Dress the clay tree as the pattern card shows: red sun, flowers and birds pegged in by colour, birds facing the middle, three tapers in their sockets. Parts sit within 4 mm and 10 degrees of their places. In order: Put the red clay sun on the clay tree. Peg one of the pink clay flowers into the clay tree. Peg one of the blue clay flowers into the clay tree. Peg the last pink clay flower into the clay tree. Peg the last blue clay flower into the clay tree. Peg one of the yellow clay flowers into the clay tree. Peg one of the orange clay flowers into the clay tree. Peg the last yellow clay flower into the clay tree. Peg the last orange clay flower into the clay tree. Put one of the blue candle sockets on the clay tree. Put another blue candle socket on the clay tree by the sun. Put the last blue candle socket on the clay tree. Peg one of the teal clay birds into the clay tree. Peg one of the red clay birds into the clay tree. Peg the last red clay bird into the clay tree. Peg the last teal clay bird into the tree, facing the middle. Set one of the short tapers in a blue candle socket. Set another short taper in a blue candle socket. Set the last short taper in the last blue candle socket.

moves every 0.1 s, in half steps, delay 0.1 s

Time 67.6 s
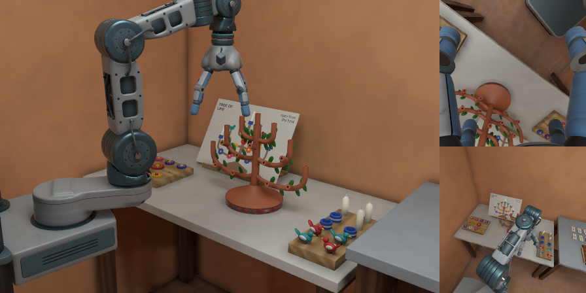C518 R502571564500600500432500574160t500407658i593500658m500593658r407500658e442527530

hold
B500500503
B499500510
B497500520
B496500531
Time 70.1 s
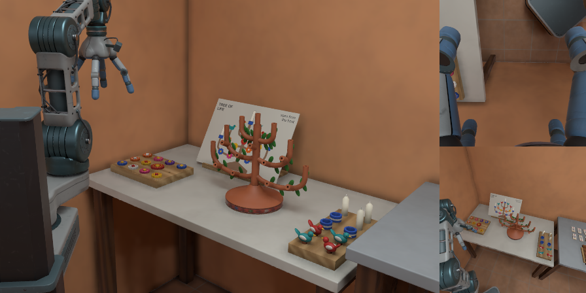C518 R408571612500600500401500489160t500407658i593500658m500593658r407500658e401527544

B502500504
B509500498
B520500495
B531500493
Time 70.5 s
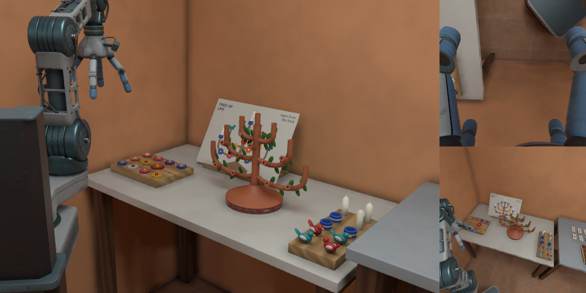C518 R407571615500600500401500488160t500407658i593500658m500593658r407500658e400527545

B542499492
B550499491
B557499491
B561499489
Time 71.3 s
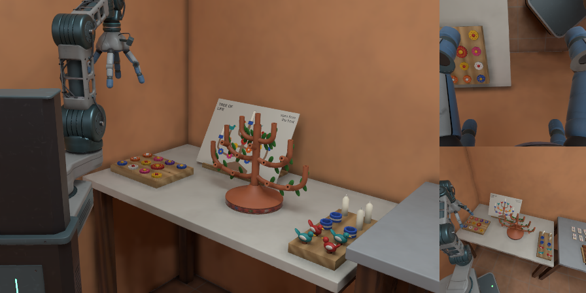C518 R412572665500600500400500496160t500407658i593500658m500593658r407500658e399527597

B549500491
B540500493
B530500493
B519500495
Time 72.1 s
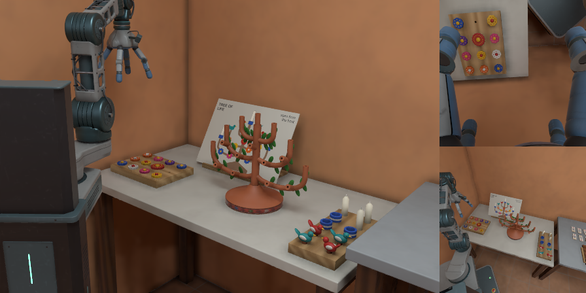C518 R414571684500600500400500498160t500407658i593500658m500593658r407500658e400527617

hold
hold
R509514509500502500500t500506500i494500500m500494500r506500500 B500500500
R516528518500506500500t500512500i488500500m500488500r512500500
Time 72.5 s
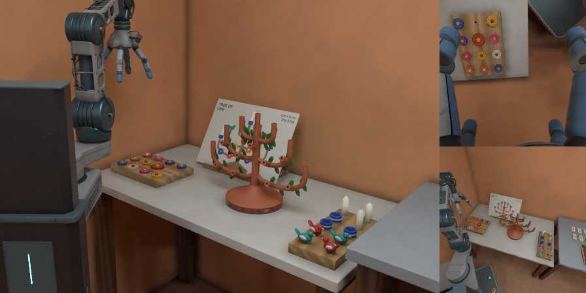C518 R414572684500600500400500499160t500407658i593500658m500593658r407500658e400527617

R523542525500518500500t500512500
R524550528500528500500t500511499i489500499m500489499r511500499
R524552528500534500500t500511500i489500500m500489500r511500500
R522550527500536500500t500511500i489500500m500489500r511500500
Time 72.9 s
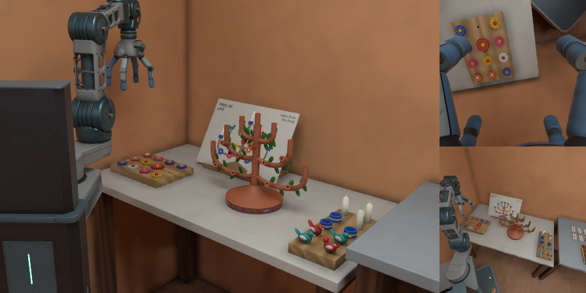C518 R419581690500600499401500514138t500422657i579500658m500579658r421500658e401527621

R521548525502536500500t500512500i488500500m500488500r512500500
R519550523502536500500t500511500i489500500m500489500r511500500
R519548523502536498500t500511500i489500500m500489500r511500500
R519548523500536498500t500512500i489500500m500489500r511500500
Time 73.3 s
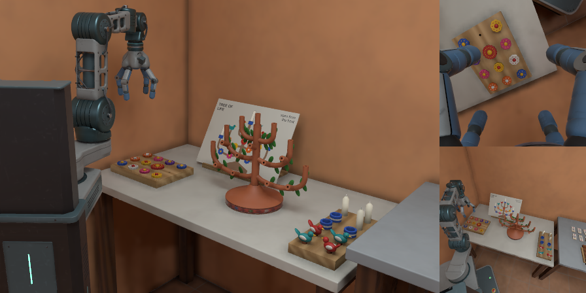C518 R424592695499600500409500540111t500436658i566500658m500566658r434500658e402527626

R519550523500536500500t500512500i489500500m500489500r511500500
R521550523502536500500t500512500i488500500m500488500r512500500
R519550521502536498500t500512500i488500500m500488500r512500500
R517550521500536498500t500505500i488500500m500488500r512500500
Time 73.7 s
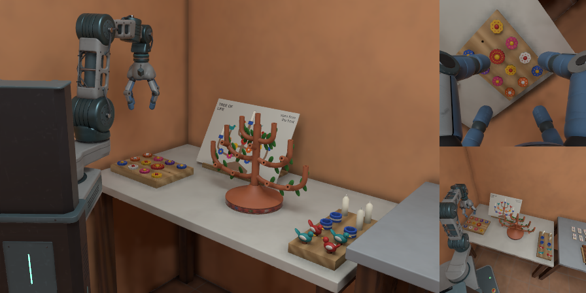C518 R429604701500600500425500566080t500453658i551500658m500551658r449500658e404529634

R517550521500536500500t500505500i495500500m500495500r505500500
R519552523502536500500i494500500m500494500r506500500
R519552521502536500500t500506498i493500498m500493498r507500498
R518552519500536500500t500501500i497500500m500497500r503500500
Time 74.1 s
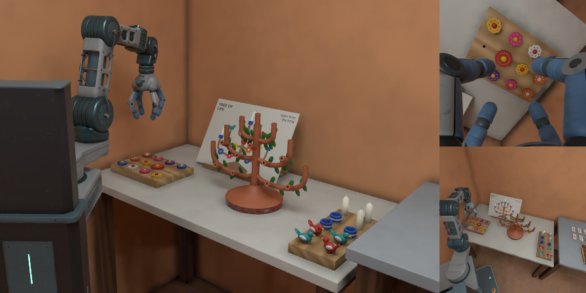C518 R432614705500600500443500582068t500457658i544500658m500544658r456500658e406530639

R518552519500536500500i499500500m500499500r501500500
R516552518500536498500
R514552518502534498500
R514554518502534500500
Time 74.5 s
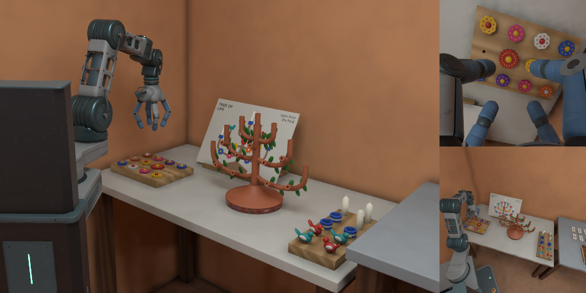C518 R436627709500600500470500596065t500458658i542500658m500542658r458500658e409534649

R516560516500534500500
R516564516500530500500
R510556514500518498500
R507544507
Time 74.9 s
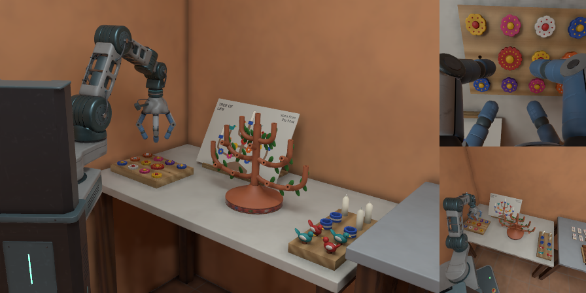C518 R439640713500600499491501600065t500458658i542500658m500542658r458500658e413540656

R502524502502500500500
R500508502502500500500
R500500500
hold
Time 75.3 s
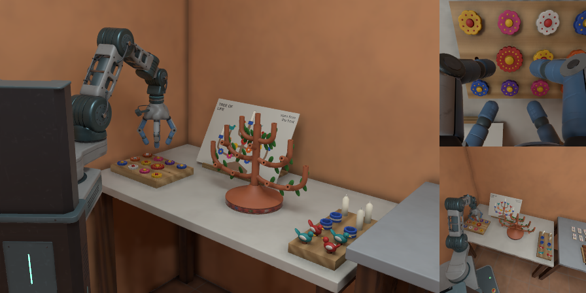C518 R440643713500600500492500600065t500458658i542500658m500542658r458500658e414541658

R500504498
R501524496
R501546494
R501556494
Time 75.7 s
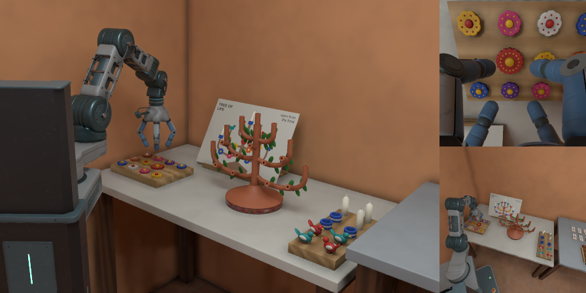C518 R440647713500600500491500600065t500458658i542500658m500542658r458500658e414541658

R501556492
R501556492
R501554492
R501546494
